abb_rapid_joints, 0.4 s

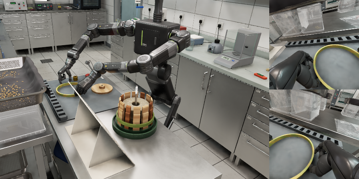R joints 60 74 -87 88 73 -21 48, 502 -420 28, 12 40 -91, 95 -30 0, 24, tips 11 21 123, 14 78 125, 6 44 67, -10 40 59, -21 40 54. L joints 68 -12 -94 56 32 -51 100, 528 -229 28, 3 -41 -91, -100 -5 -1, 39, tips 10 -11 124, 13 -85 125, 6 -43 75, -10 -40 66, -22 -39 60. Torso joints 369. Base. Camera 1374 872 741, -71 -54 -45, -62 78 5
T_ROB_R: MoveAbsJ [60.3,73.8,-87.3,88.1,73.4,-20.7,48.4], vmax, fine, tool0;
T_ROB_R: g_MoveTo 24.2;
T_ROB_R: Set_thumb [11.5,21.4,123.1];
T_ROB_R: Set_index [13.6,77.5,125.0];
T_ROB_R: Set_middle [6.1,43.6,66.6];
T_ROB_R: Set_ring [-9.7,40.4,59.0];
T_ROB_R: Set_little [-21.2,40.1,53.6];
T_ROB_L: MoveAbsJ [67.6,-12.1,-94.5,56.0,32.2,-51.3,99.9], vmax, fine, tool0;
T_ROB_L: g_MoveTo 38.7;
T_ROB_L: Set_thumb [9.9,-10.6,123.8];
T_ROB_L: Set_index [13.1,-85.2,124.8];
T_ROB_L: Set_middle [6.2,-43.5,74.7];
T_ROB_L: Set_ring [-10.0,-40.3,66.3];
T_ROB_L: Set_little [-21.6,-39.1,60.0];
Set_torso [369.4];
Set_base [0.0,0.0,0.0];

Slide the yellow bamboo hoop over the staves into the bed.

T_ROB_R: MoveAbsJ [65.0,75.9,-83.5,97.0,68.4,-30.3,56.1], vmax, fine, tool0;
T_ROB_R: g_MoveTo 24.0;
T_ROB_R: Set_thumb [15.3,19.6,124.4];
T_ROB_R: Set_index [15.5,74.0,125.0];
T_ROB_R: Set_middle [6.1,44.6,65.7];
T_ROB_R: Set_ring [-9.8,42.1,58.5];
T_ROB_R: Set_little [-21.5,40.8,53.4];
T_ROB_L: MoveAbsJ [73.0,-5.3,-91.2,69.1,36.2,-58.1,99.4], vmax, fine, tool0;
T_ROB_L: g_MoveTo 23.9;
T_ROB_L: Set_thumb [15.3,-14.3,124.1];
T_ROB_L: Set_index [14.9,-85.5,125.2];
T_ROB_L: Set_middle [6.3,-43.5,74.8];
T_ROB_L: Set_ring [-10.0,-40.3,66.4];
T_ROB_L: Set_little [-21.4,-39.1,60.1];
Set_base [0.0,-0.1,0.0];
